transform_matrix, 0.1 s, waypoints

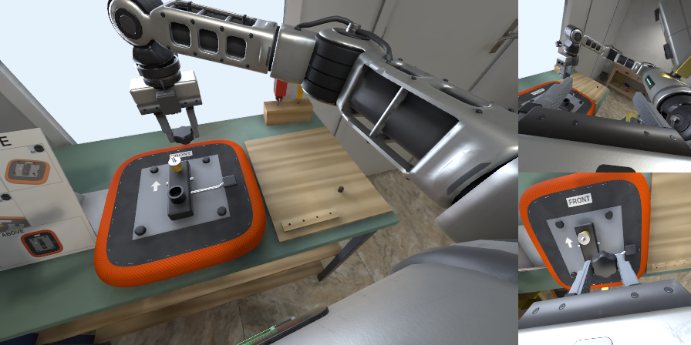R 502 2 230, -1 0 -100, -4 -100 0, 43. L 277 279 416, 21 -98 -7, -96 -22 17, 110. Base. Head -21 50. Camera 112 -28 516, 60 -23 -77, -36 -93 0
right matrix: 0.999 -0.041 -0.006 0.502 -0.041 -0.999 0.000 0.002 -0.006 0.001 -1.000 0.230; gripper: 0.043
left matrix: 0.185 -0.961 0.207 0.277 -0.031 -0.216 -0.976 0.279 0.982 0.174 -0.070 0.416; gripper: 0.110
base: 0.000 0.000 0.000
head: -0.371 0.873

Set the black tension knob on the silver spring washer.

right matrix: 0.981 0.193 0.005 0.515 0.193 -0.981 0.005 0.033 0.006 -0.004 -1.000 0.220; gripper: 0.033
left matrix: 0.185 -0.961 0.207 0.276 -0.031 -0.216 -0.976 0.279 0.982 0.174 -0.070 0.416
base: 0.000 0.000 -0.001
head: -0.366 0.872
